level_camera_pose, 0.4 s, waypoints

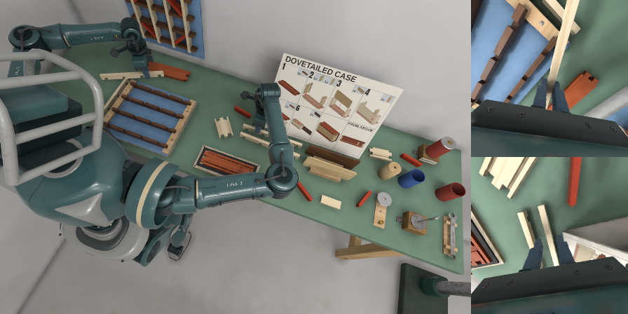R 143 853 523, 0 100 0, 35 0 94, 28. L -323 829 747, 0 100 0, -12 0 99, 11. Base. Camera 1783, 5 91 41, 100 -6 0
R536713381500600500535500594028 L419707437500600500488500599011 B500500500

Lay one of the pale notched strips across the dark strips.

L420706426500600500444500583000
